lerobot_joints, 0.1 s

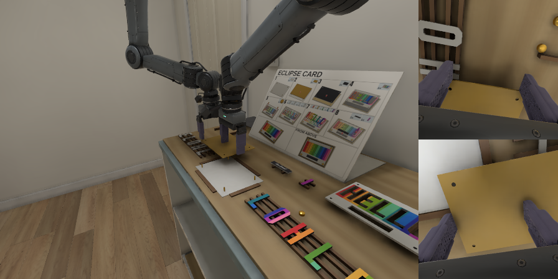R joints -31 37 -59 111 22 -61 68, 36 -137 59, 2 4 -100, 39 92 4, 94. L joints -3 20 -78 99 -4 -78 -30, 92 -3 56, 0 1 -100, 92 -39 0, 94. Torso joints 757. Base. Camera -481 -520 348, 67 64 -38, 66 -75 -8
{"right_j1.pos": -31.0, "right_j2.pos": 36.9, "right_j3.pos": -59.3, "right_j4.pos": 111.4, "right_j5.pos": 22.0, "right_j6.pos": -61.3, "right_j7.pos": 68.3, "right_grip.pos": 100, "left_j1.pos": -3.2, "left_j2.pos": 20.5, "left_j3.pos": -78.1, "left_j4.pos": 98.5, "left_j5.pos": -3.9, "left_j6.pos": -78.2, "left_j7.pos": -30.0, "left_grip.pos": 100, "t1.pos": 757.3, "forward.pos": 0.0, "left.pos": 0.0, "turn_left.pos": 0.0}

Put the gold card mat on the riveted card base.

{"right_j1.pos": -35.8, "right_j2.pos": 42.2, "right_j3.pos": -60.8, "right_j4.pos": 112.3, "right_j5.pos": 25.5, "right_j6.pos": -55.1, "right_j7.pos": 68.8, "right_grip.pos": 100, "left_j1.pos": -0.9, "left_j2.pos": 16.2, "left_j3.pos": -88.0, "left_j4.pos": 95.4, "left_j5.pos": 1.0, "left_j6.pos": -79.1, "left_j7.pos": -25.6, "left_grip.pos": 100, "t1.pos": 757.3, "forward.pos": -0.1, "left.pos": 0.2, "turn_left.pos": 0.0}
